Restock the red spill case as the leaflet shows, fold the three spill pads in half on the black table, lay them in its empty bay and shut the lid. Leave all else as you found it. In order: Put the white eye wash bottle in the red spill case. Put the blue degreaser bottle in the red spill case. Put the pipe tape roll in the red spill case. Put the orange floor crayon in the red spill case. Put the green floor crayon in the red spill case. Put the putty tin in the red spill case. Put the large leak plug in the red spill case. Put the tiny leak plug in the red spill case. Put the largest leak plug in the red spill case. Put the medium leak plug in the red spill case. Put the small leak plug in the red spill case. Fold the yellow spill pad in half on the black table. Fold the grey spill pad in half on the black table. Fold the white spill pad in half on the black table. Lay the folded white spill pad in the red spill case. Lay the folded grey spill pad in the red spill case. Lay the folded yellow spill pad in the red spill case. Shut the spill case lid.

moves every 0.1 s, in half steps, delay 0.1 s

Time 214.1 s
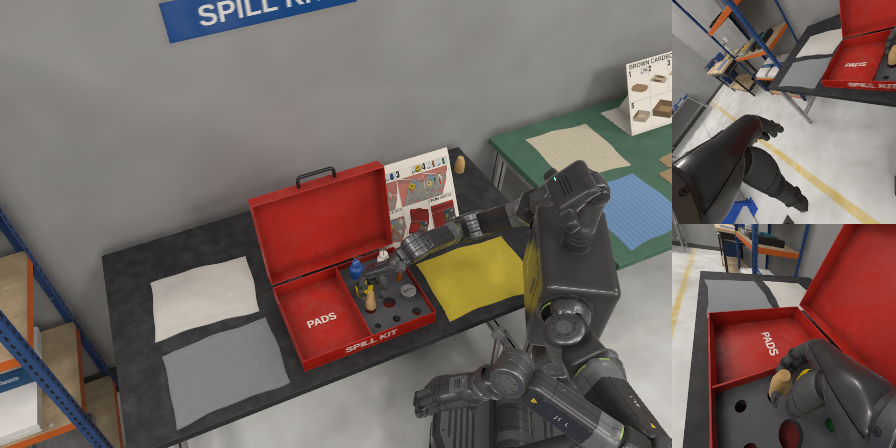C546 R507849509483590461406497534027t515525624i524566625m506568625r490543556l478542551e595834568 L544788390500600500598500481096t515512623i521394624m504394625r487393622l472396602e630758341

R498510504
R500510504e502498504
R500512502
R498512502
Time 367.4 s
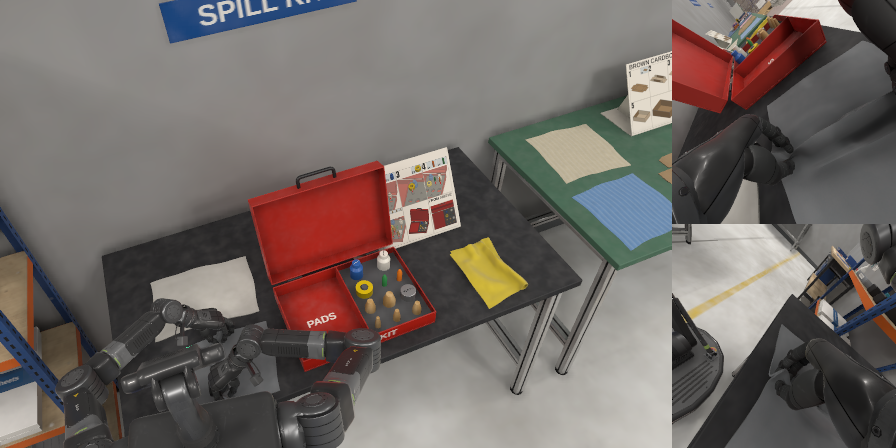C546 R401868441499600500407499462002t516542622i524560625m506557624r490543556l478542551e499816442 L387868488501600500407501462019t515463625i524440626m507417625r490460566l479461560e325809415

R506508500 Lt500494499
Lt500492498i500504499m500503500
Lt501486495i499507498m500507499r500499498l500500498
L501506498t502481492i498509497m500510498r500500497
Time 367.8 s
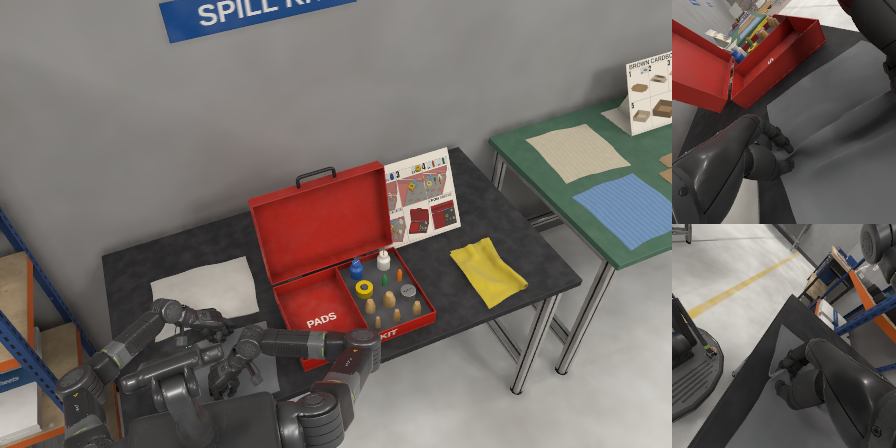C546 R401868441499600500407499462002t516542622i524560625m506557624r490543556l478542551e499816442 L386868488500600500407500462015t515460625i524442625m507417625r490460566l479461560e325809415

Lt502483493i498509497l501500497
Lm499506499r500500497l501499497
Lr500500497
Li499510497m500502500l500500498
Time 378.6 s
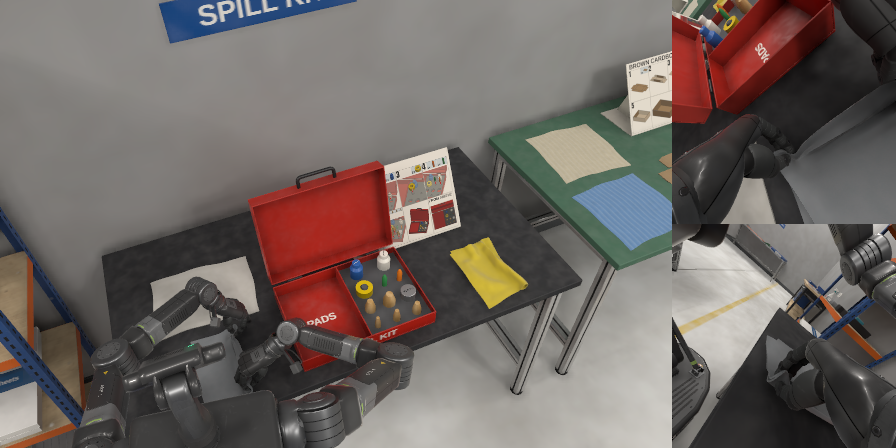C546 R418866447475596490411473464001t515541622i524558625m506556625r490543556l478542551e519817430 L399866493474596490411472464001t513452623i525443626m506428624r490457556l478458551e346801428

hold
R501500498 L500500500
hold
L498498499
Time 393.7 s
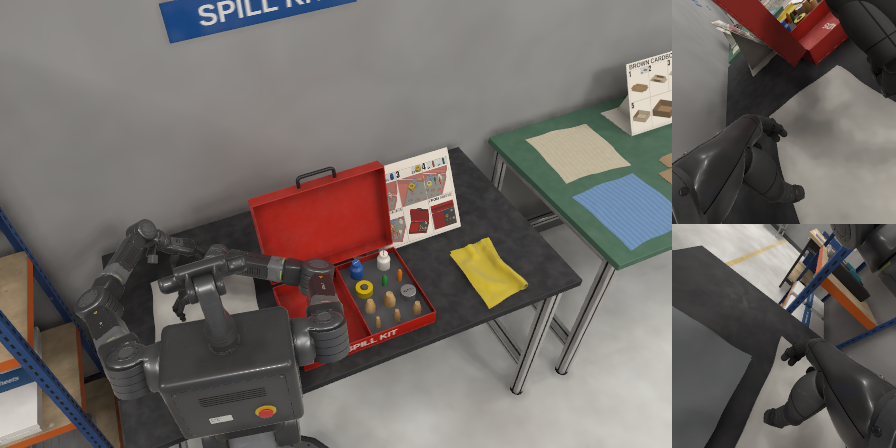C546 R372853508501600500405501469079t514500624i524594625m506594625r490540566l478539560e469811502 L358853554500600500405500469078t515500624i524407626m506407625r490460566l479461560e322799473

hold
hold
hold
hold
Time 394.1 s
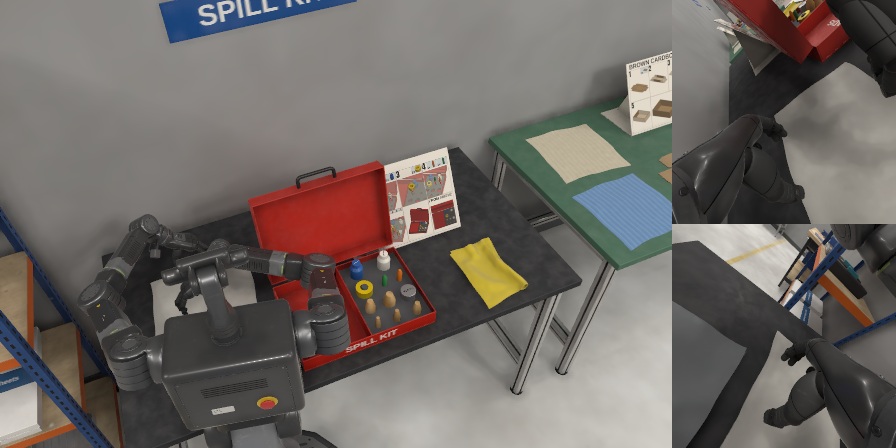C546 R372853508501600500405501469079t514500624i524594625m506594625r490540566l478539560e469811504 L358853554500600500405500469078t515500624i524407626m506407625r490460566l479461560e323800474

hold
hold
hold
hold
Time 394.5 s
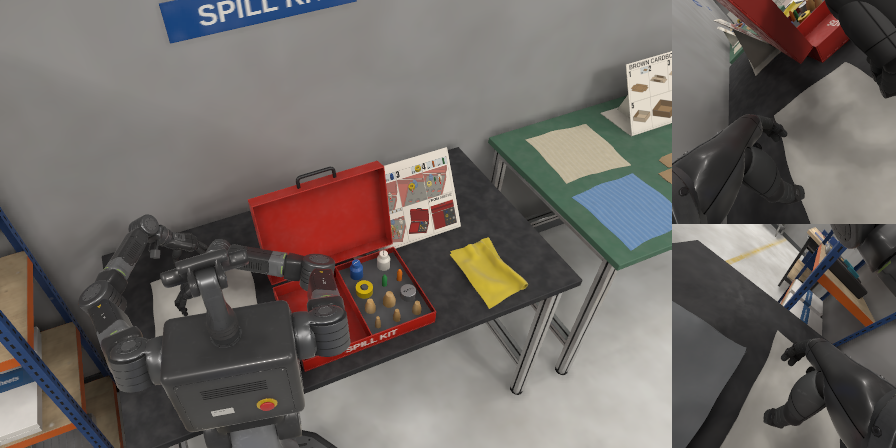C546 R372853509501600500405501469079t514500624i524594625m506594625r490540566l478539560e469811504 L358853555500600500405500469078t515500624i524407626m506407625r490460566l479461560e323799475

hold
hold
hold
R502504501 L503504499
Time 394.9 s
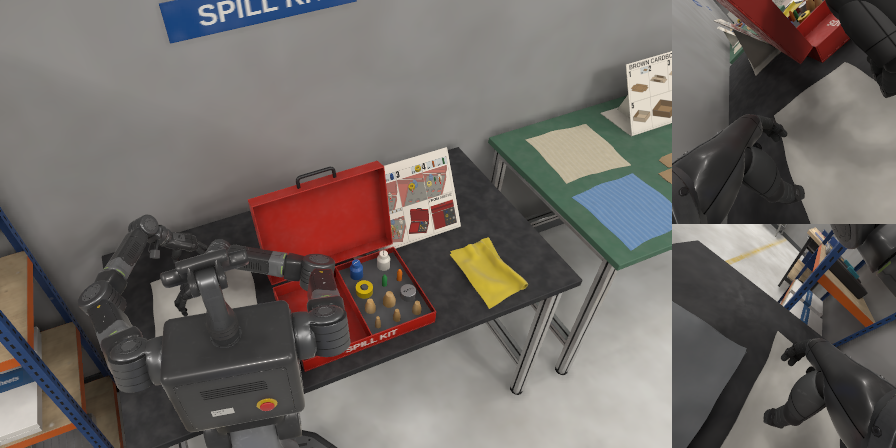C546 R372853509501600500405501469079t514500624i524594625m506594625r490540566l478539560e469811504 L358853555500600500405500469078t515500624i524407626m506407625r490460566l479461560e323800475

R502512501 L503512499
R502522501 L504522501
R502530501 L505528504
R504534501 L505532504
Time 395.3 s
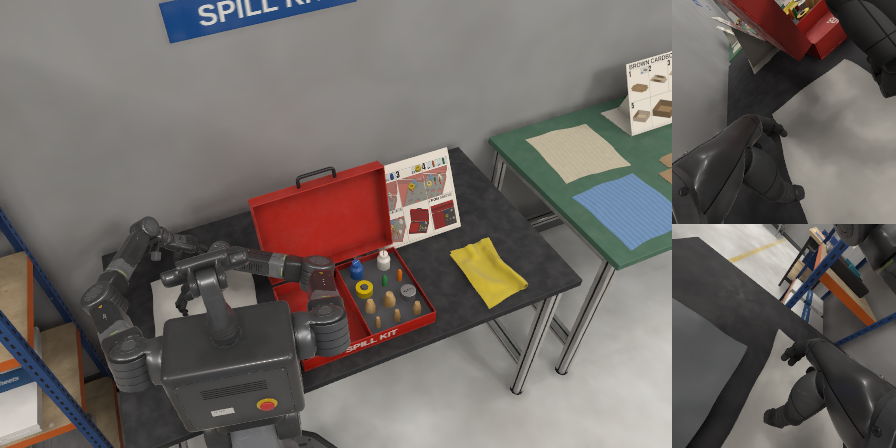C546 R372858509501600500405501469079t514500624i524594625m506594625r490540566l478539560e469812503 L358858556500600500405500469078t515500624i524407626m506407625r490460566l479461560e325801475

R504536501 L506536502
R503534503 L504536501
R503534503499500502500 L504534501
R501526503 L504526501
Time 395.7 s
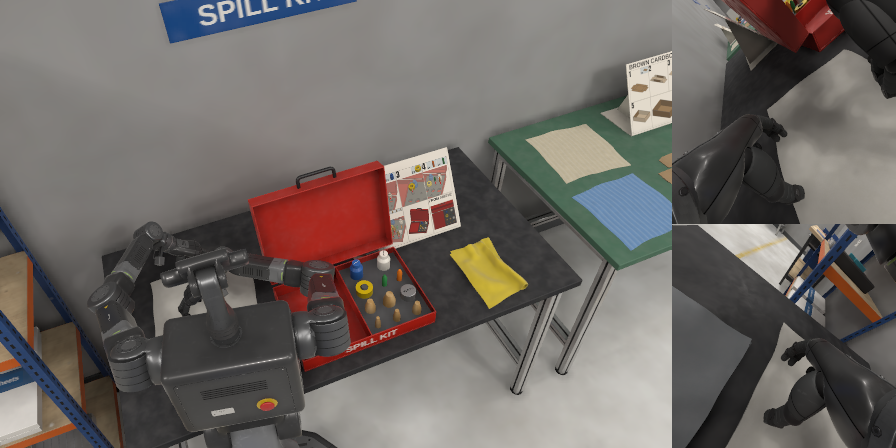C546 R372865510500600500405500469079t514500624i524594625m506594625r490540566l478539560e469816501 L358865556500600500405500469078t515500624i524407626m506407625r490460566l479461560e328804477

R502518501 L504518501
R503508499 L504508501
R503504499 L503502499
hold
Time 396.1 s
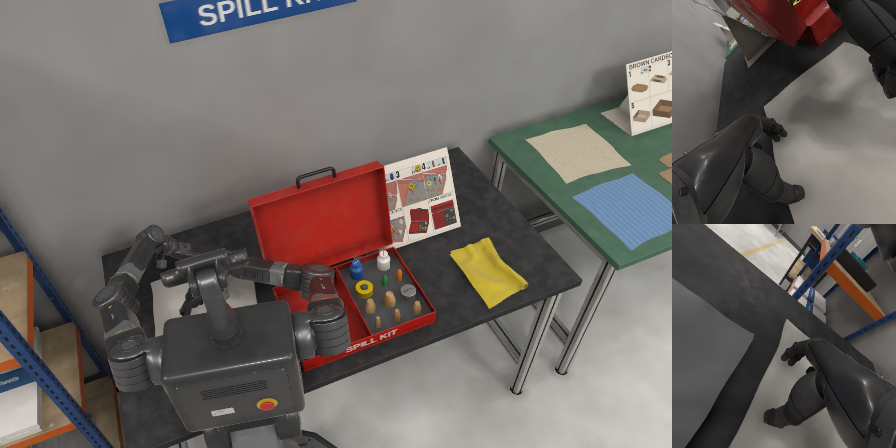C546 R372867510500600500405500469079t514500624i524594625m506594625r490540566l478539560e469817500 L359867557500600500405500469078t515500624i524407626m506407625r490460566l479461560e330805477

hold
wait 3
L505496497
hold
hold
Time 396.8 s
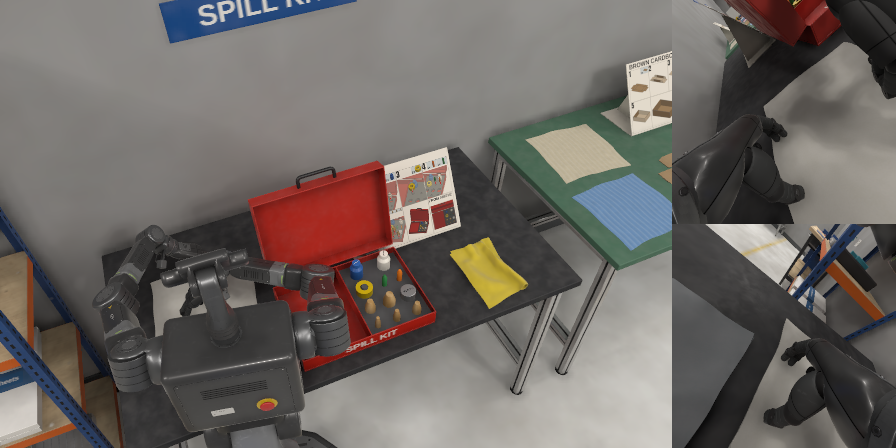C546 R372867510500600500405500469079t514500624i524594625m506594625r490540566l478539560e469817500 L359867557500600500405500469078t515500624i524407626m506407625r490460566l479461560e330805477

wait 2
R503502499 L503500499
R503504499 L503504499
R503508497 L503506499
R501506498 L501504498
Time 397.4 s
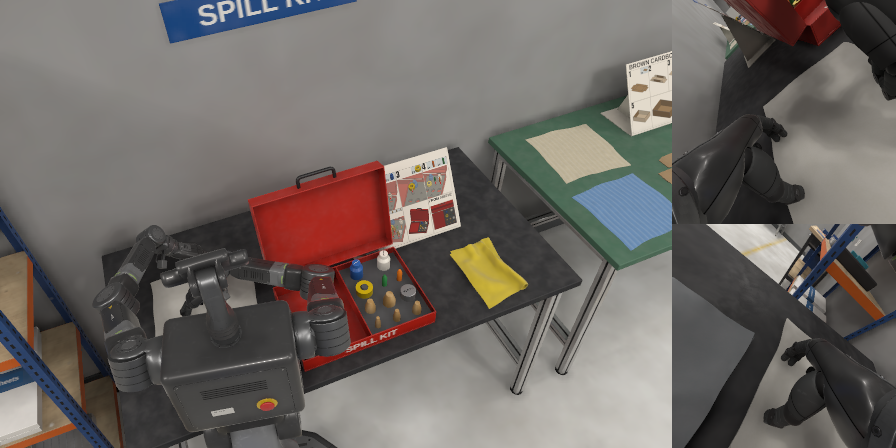C546 R372868510500600500405500469079t514500624i524594625m506594625r490540566l478539560e469817500 L359868557500600500405500469078t515500624i524407626m506407625r490460566l479461560e331805477

R501506498 L501504498
R503508499t501501500 L501504498
L501506498
R503506499
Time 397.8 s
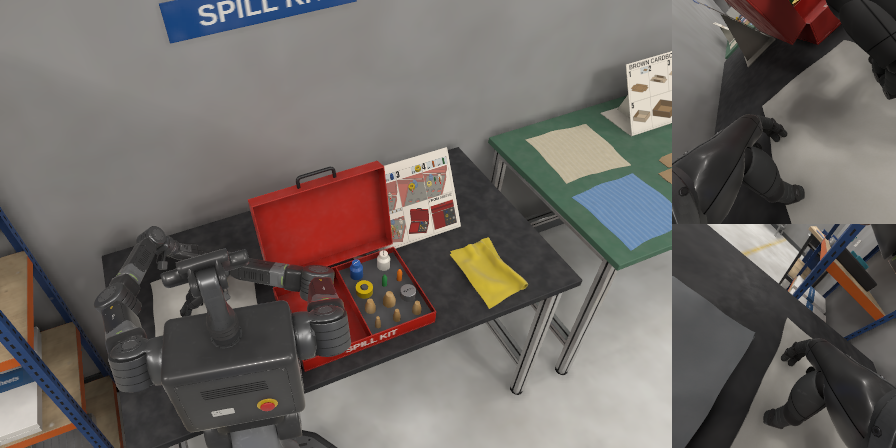C546 R372868510499600500405499469079t515499624i524593625m506593625r490540566l478539560e468818500 L359868557500600501405501469078t515500624i524407626m506407625r490460566l479461560e331806477

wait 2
Rt501506500i500494500m500495500 Lt500493501i500504500m500505501
hold
Rt500507500 Lt500494500m500505500
Rt500507500i500494500m500495500 Li500504500
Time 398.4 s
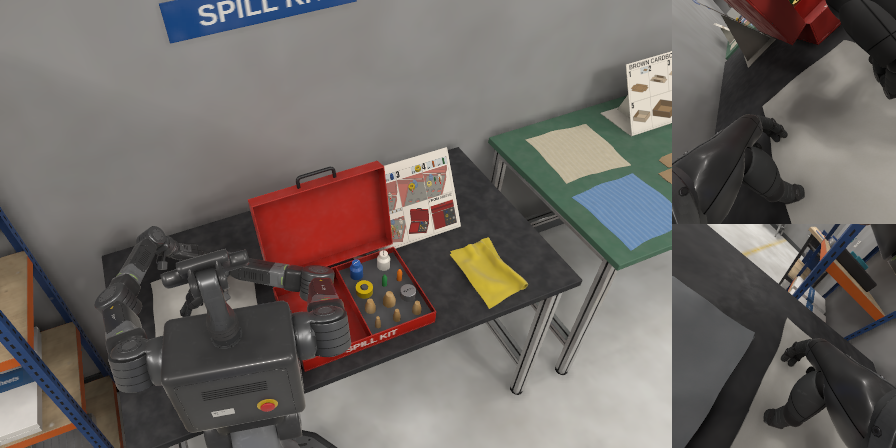C546 R372868510499600500405499469075t515501624i524591625m506591625r490540566l478539560e468818499 L359868557501600501405501469075t515498625i524410626m507407625r490460566l479461560e331806478

Rt500507500i500493500m500495500 Li500504500
Rt500507500m500495500 Lt500494500i500504500m499500500
Rt500507500i500493500m500495500 Lt500493500i500504500
Rt500507500i500493500m500495500 Li500505500
Rt500508500m500495500 Lt500493501
Rt500507501i500493501m500495500 Lt500493501i500505500
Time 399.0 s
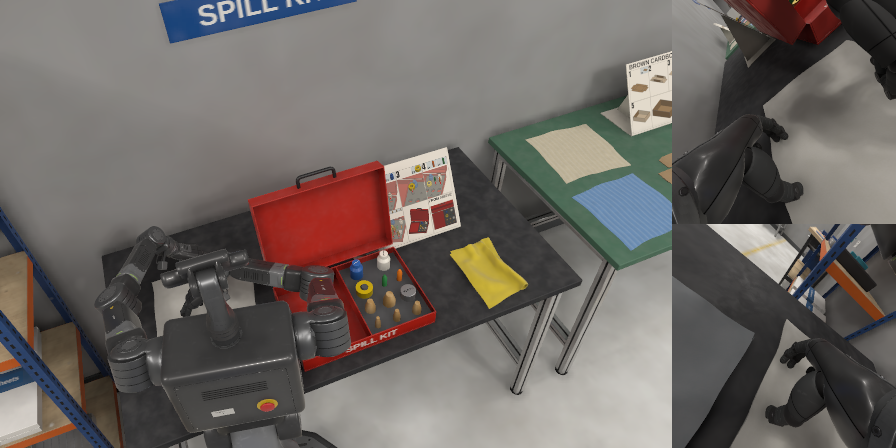C546 R371868510499600500405499469065t515506624i524586625m507587625r490540566l478539560e468818499 L359869557501600501405501469069t515495624i524414625m506407625r490460566l479461560e331806478

Rt500507501m500495500 Li500505500
Rm500495500 Lt500495500i500505500
Ri499500500m500495500 Lt500501500i500505500
Rt501500500m500495500 L503504499
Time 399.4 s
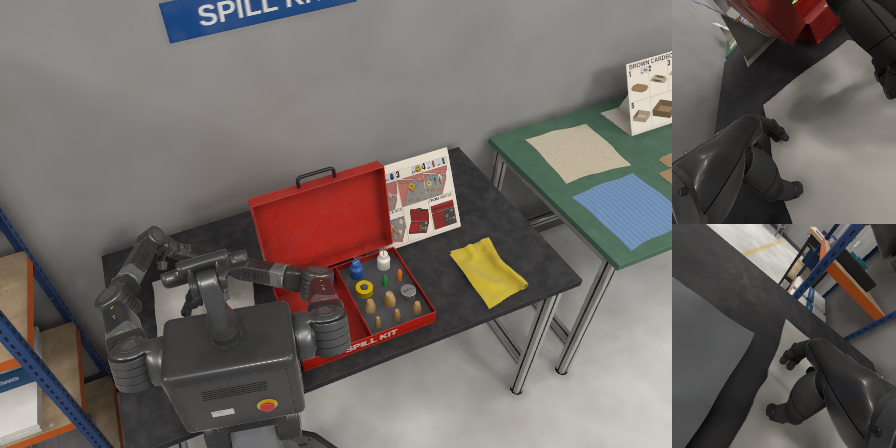C546 R372868510499600500405499469061t514508625i524586626m506582625r490540566l478539560e468818500 L359868557500600500405500469068t515495624i524417625m506407625r490460566l479461560e331806478

Rm500495500 Li499505500
Rm500495500 Li499505500
Rm500495500 Li500505500
R504506499m500495500 L499506497i500505500
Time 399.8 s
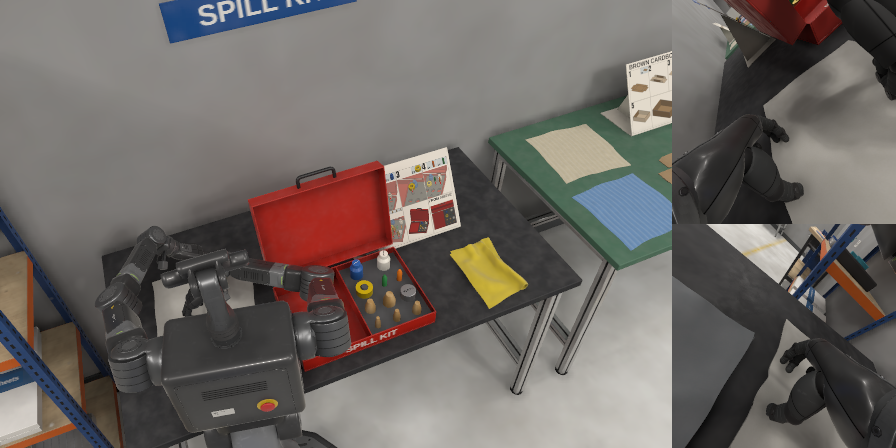C546 R372868510499600500405499469059t514508624i523587625m506576625r490540566l478539560e468818500 L359868557501600500405501469068t515497624i524419626m506408625r490460566l479461560e332806478

Rm500495500 Li500505500
Rm500495500
Rm500494500
R504506499
Rt501502500i500499500m500498499 Lt500494500i499503499m500503500r500500499l500500499
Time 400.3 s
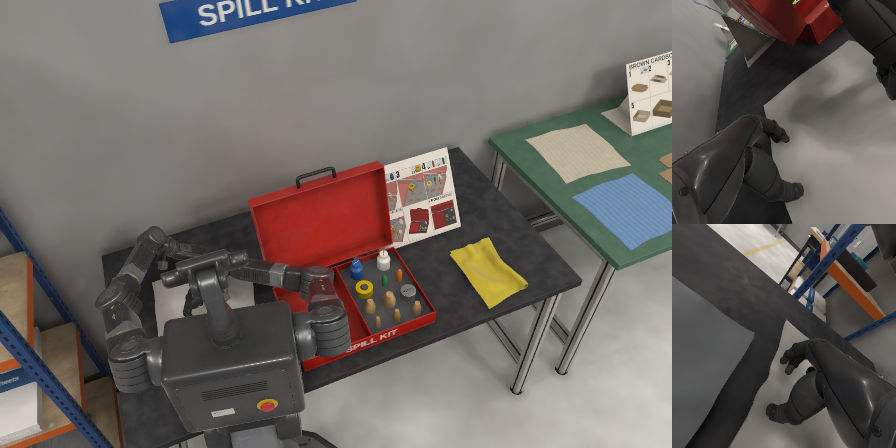C546 R371868510499600500405499469058t514507624i523586625m507574626r490540566l478539560e468818500 L359868557501600501405501469068t515497624i524419626m506408625r490460566l479461560e332806478

Rt501509500i500496500m500495498r500500499l501500499 L499504497t501487500i499506499m500507500r500500497l500500498
Rt501516499i500493500m499492497r500500497l501500497 Lt501481500i499509499m500510500l501500497
Rt502520499i500491500m499491498 Lt501481499i499509499r500500497
Rt502519498i499489500m500493499r500500497 L501506496t501482498i500508499m500510499r500500497l501499497
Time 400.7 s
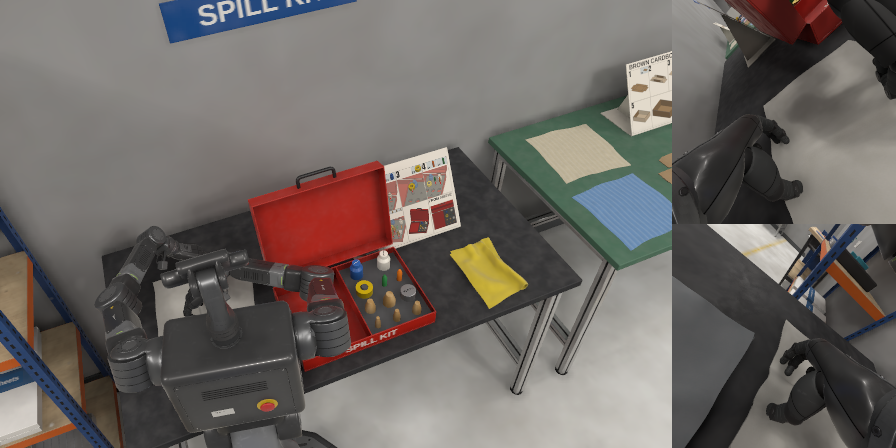C546 R372868510499600500405499469050t514513624i524586625m506568624r490540564l479539558e468818500 L359868557500600500405500469055t515490625i523426625m506413625r490460564l479461557e331806478

Rt502516498i499487499m500494499r500500497l501501497 L503506497t501483498i500508499m500510499r500500497
Rt501512498i499486499m500493499 Lt501485498i500508500m500510499r500500497l500500498
Rt501509498i499486499m500494499r500500497 Lt501486497i500507499m500509499r500500497l500500498
Rt500507499i500487499m500494500r500501497l500500498 L505504497t501486497i500506499m500508499l500500498
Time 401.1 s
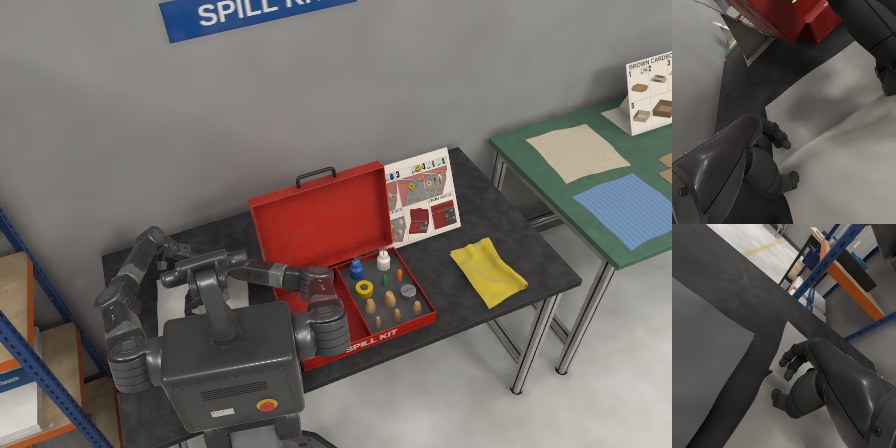C546 R371868510499600499405499469024t516531622i523578625m506560623r490540561l479540555e468818499 L358869557500600500405500469034t516478624i523435624m506423624r490460560l479461555e331806478

R508506501t500506499i500488499m500494500l500500498 Lt500488498i500506499m500508499r500499497l500499498
Rt500505499i500488498m500495499r500501497l500500498 Lt500492499i499506500m500507500l500499498
Rt500505499i499488498m500495499l500501498 Li499505500m500507500
R506508500t500505499i499489498m500495499r500501498 L499504497t500495499i499506499m500507499r499499499l500499499
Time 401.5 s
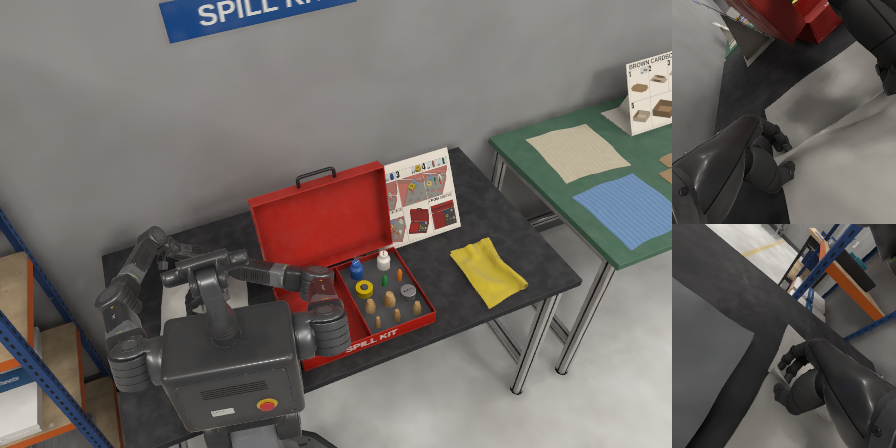C546 R371868510499600499405499469010t516537621i524570625m506554622r490541557l479540552e468818499 L359869557500600500405501469013t516464621i523442624m506430624r491459557l479459552e331806477

Ri499491499 Lt500495499i500506499m500507499
Rt500506499i499491499m500494499r500501499l500501499 L499506497t500495499i500505499m499507499r499499499l500499499
Rt501507498i499491499r499501499 Lt500495499i500505499r500498499
Ri499490498m499493498 Lt500495499i499506499m500505499
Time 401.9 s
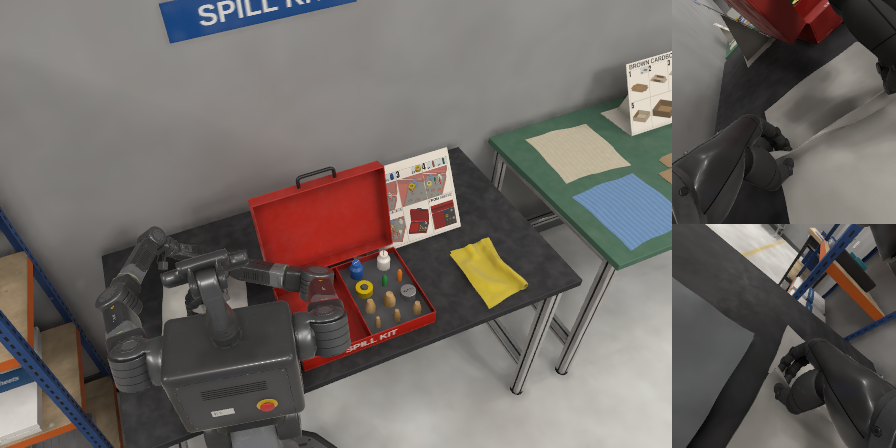C546 R371868510499600499405499469008t516537622i523568625m507553624r490542556l478541551e468818499 L359869557501600501405501469005t516461621i523445623m506437623r490458556l478458551e332806478

Rt501508497i499490498m499493497 Lt500494499
R508508501i499490498m499493497r500501500 Li499507498m500504499
Rt500508497 Lt500493498i499508498m500503500
Rm499493497 Lt500492498m500503500
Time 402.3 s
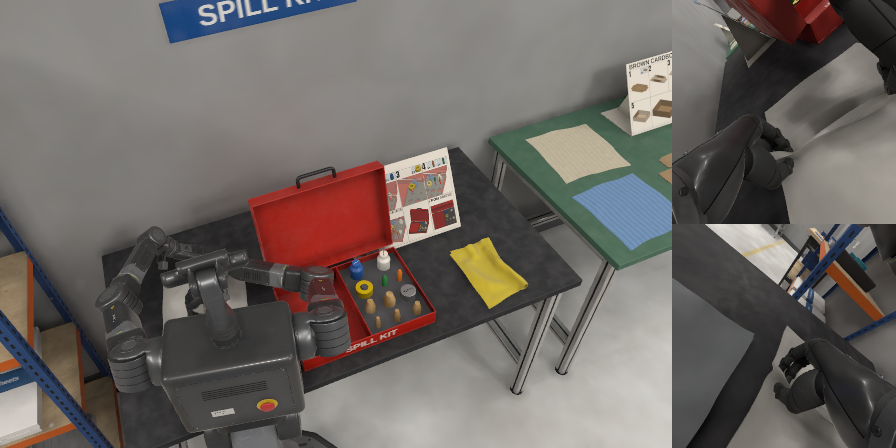C546 R371868510499600499405499469006t516538622i523565625m506552624r490543556l478542551e468818499 L359869557501600501405501469002t517461622i523446625m506441622r490457556l478458551e332806478

Rt500509497i499491498m499492497 Lt500492497i499509498
Lt500491497m500503500
Lt500490497i499510497
Li498510497m500503500
Rt500510497m500492496 Lt500488496i498510497m500503499
hold
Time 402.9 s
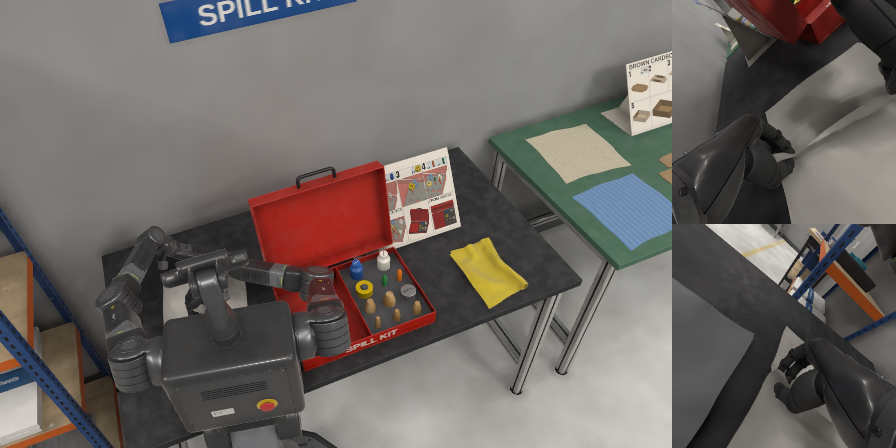C546 R371868510499600499405499469004t516538622i523563625m505551625r490543556l478542551e468818499 L359868557501600501405501469001t517462623i524448626m506444623r490457556l478458551e332806478

Ri500493498 Li498510497m499503499
R508506501i500492498m500491496 Lt500487495i497510496
R508502501 L498506493i497510496
R509498499t500510497 L500500494t500486495i497510496m500503499
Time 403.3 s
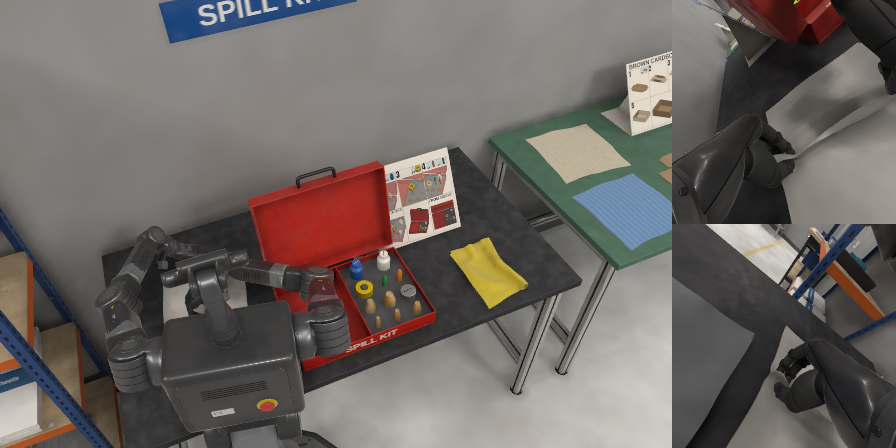C546 R371868510499600500405499469003t517538622i524559624m507552625r490543556l478542551e468818499 L359868557501600501405501469001t516462623i523448626m505445623r490457556l478458551e332806478

R509490499501502498500i499495499 L500494494
R509482499501504498500t500511497m498490496 L502484494i498511496
R508472496501506498500t500512496i499495499 L504474495t501486495
R508464496m498489495 L505466497t501486495
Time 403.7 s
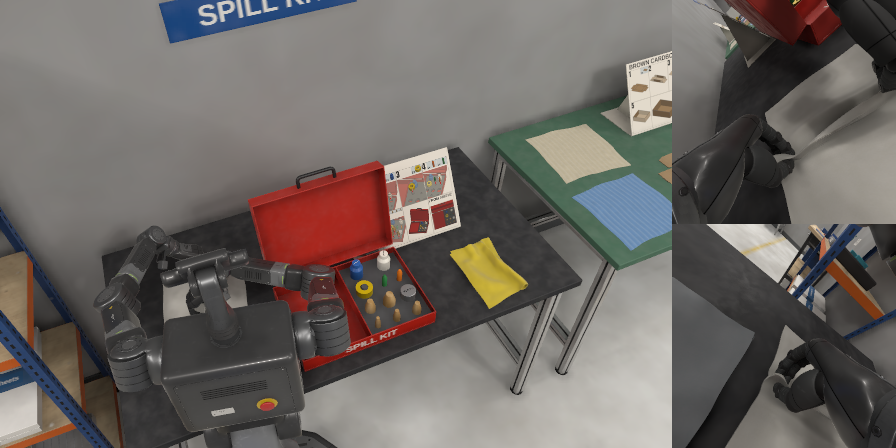C546 R373866510500600500404500471003t516537623i523558624m506551626r490543556l478542551e470817500 L359866557500600500405500469000t516462623i524449626m506445623r490457556l478458551e330805477

R510464497503504499500t500513496 L505464497m500503499
R511464499502506501500 L505464497
R511466499500506500500i499495498 L507466498t501486495
R513466498500506500500t501514495 L510466497
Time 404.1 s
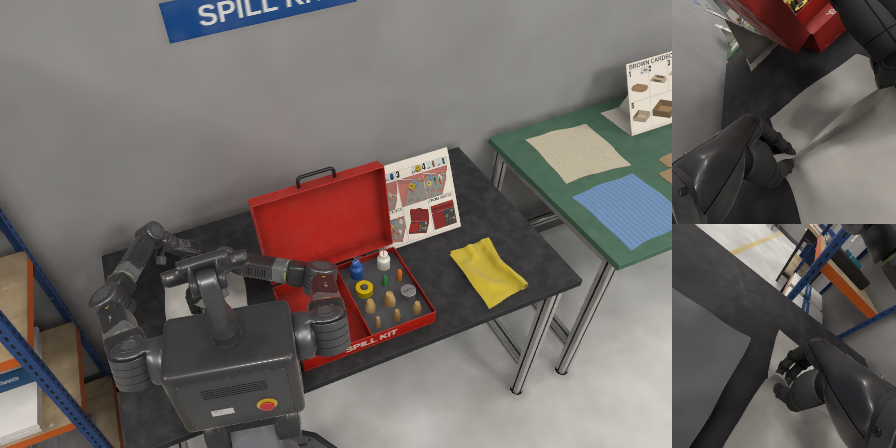C546 R374860510501600501403501474002t516537623i523558624m504551626r490543556l478542551e472814502 L360861556500600500405500469000t516462623i525449626m506445623r490457556l478458551e328803476

R515468499501504498500m501489494 L513468498
R519468500500506500500 L515468499i496511496
R521468501500506500500 L519470500
R525472502500506500500i499494499 L519470500500498500500
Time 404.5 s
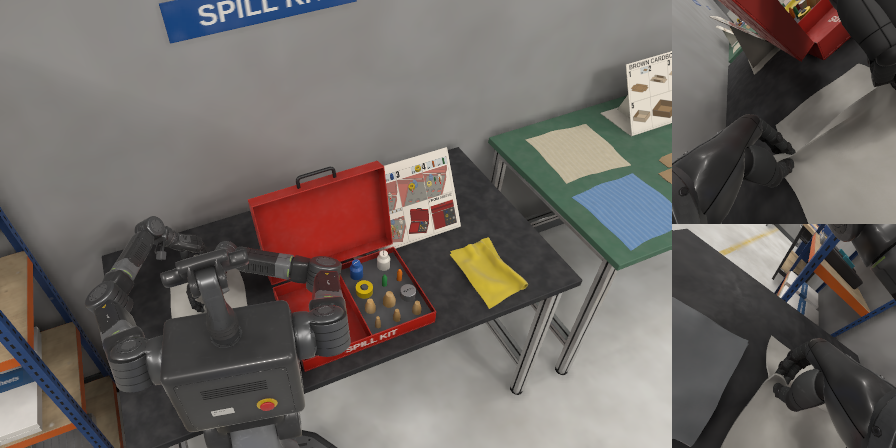C546 R377854511501600501403501478002t517537624i523557624m508551626r490543556l478542551e475812503 L362855557500600500405500469000t515462623i524448626m506445623r490457556l478458551e327801476

R525472502500506500500 L521470501t502485495m500503499
R527474503m496488494 L520472503499498502500i497511496
R525472500500506500500t499515495i499494498 L522472503
R525472500 L525472502500498500500i497512495m500504498
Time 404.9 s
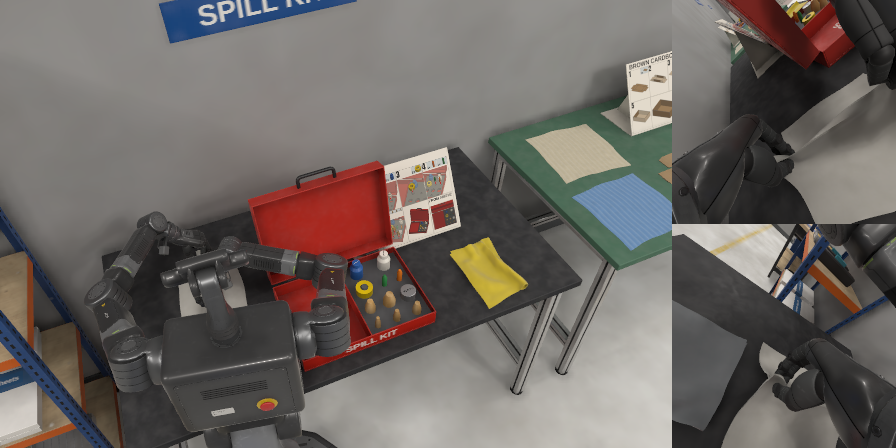C546 R382849512501600501402501481002t515537624i523557625m503550626r490543556l478542551e480811504 L366849557499600500405499468000t515462624i524449626m506446623r490457556l478458551e327799478

R527472503500506500500 L525472502t502484494
R527472503500506500500 L523472501500498500500
R527472503500506500500 L523470501e506482508
R525472502500506500500 L523472501
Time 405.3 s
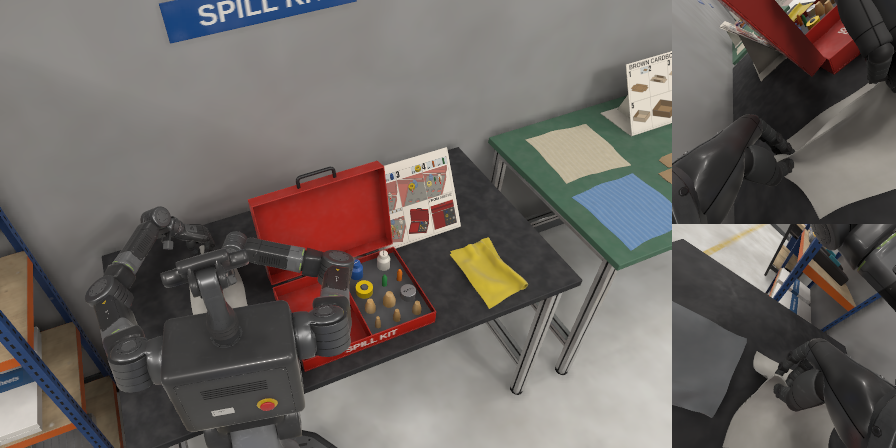C546 R386844512501600501401501485001t515537624i523557625m502549626r490543556l478542551e484809505 L370845558500600500406499467000t515461623i524449626m506446623r490457556l478458551e328797479

R525472502498506499500 L521472501500498500500
R525474502498506499500 L521472501
R525472502500506500500 L521472501
R525472502500506500500 L523472501500498500500
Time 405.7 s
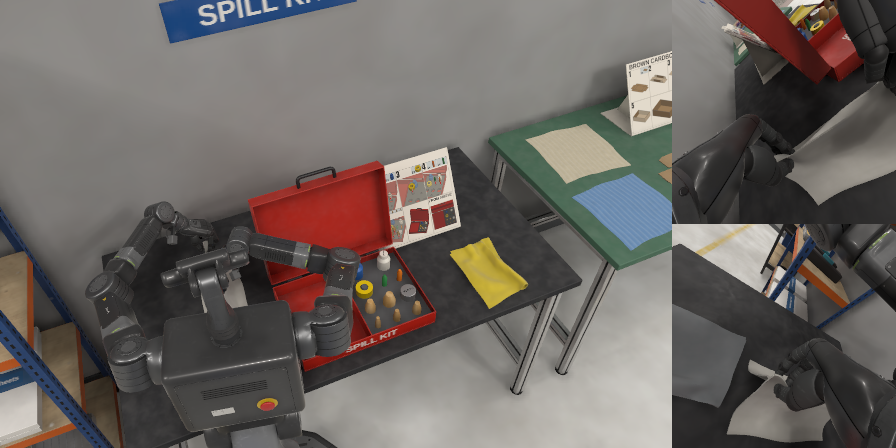C546 R390839513501600500401501489001t515537624i523557625m502550626r490543556l478542551e488807506 L373840559500600499406499466000t515461623i524449626m506446623r490457556l478458551e329795480

R525472502500506500500 L523472501
R525474500 L523470501
R525474500500504500500e524482504 L521472501
R525472502500506500500 L521472501499498502500
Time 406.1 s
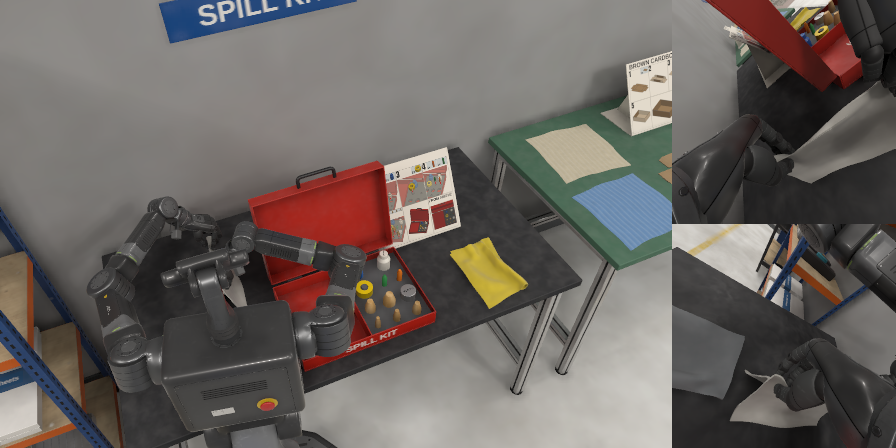C546 R394834514501600500400501492001t515537624i523557625m502550626r490543556l478542551e492804506 L377835559500600499406499465000t515461623i525449626m506446623r490457556l478458551e330793481

R525472502500506500500 L521474501
R525472502500506500500 L523472501
R525472502500506500500 L521472501
R525472502500506500500 L521472501502498501500
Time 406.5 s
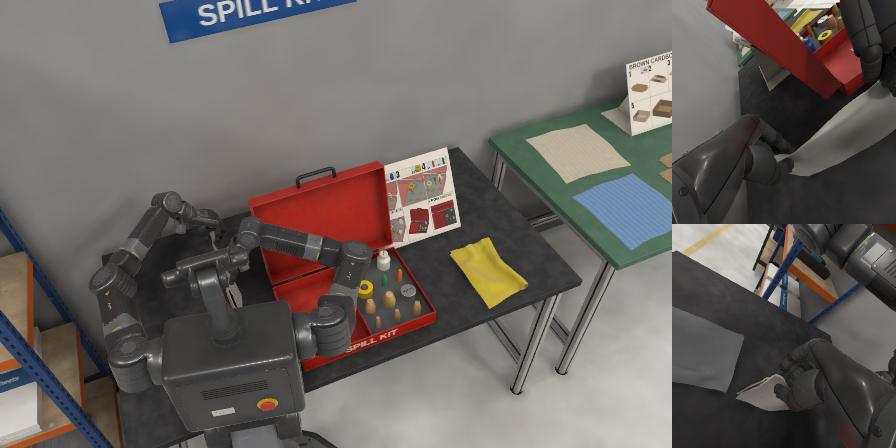C546 R399829515501600500400501496001t515537624i523557625m502550626r490543556l478542551e497801506 L382830560499600499407498464000t515461623i525449626m506446623r490457556l478458551e332790483

R523476501501506498500 L518474502
R519480500 L516478501500498500500
R513484498500502500500 L511484499
R511488499500502500500 L509488499
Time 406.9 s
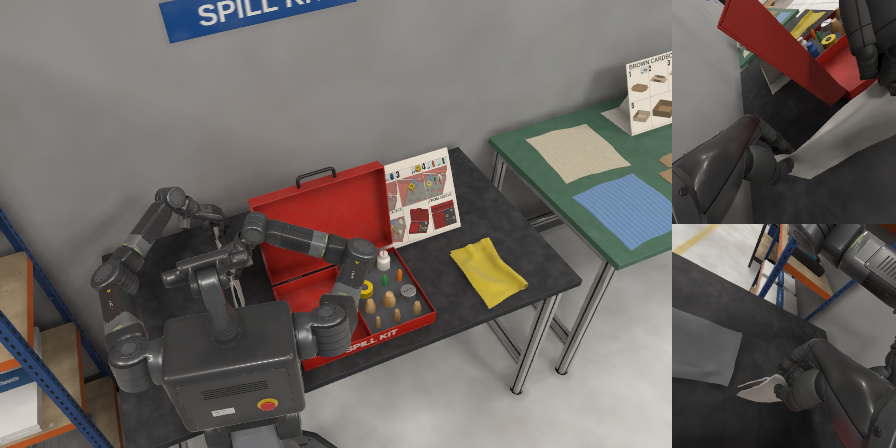C546 R403825516502600501400502499001t515537624i523557625m501550626r490543556l478542551e499799506 L385826560499600499407498463000t515461623i525449626m506446623r490457556l478458551e333788484

R507492498
hold
hold
hold
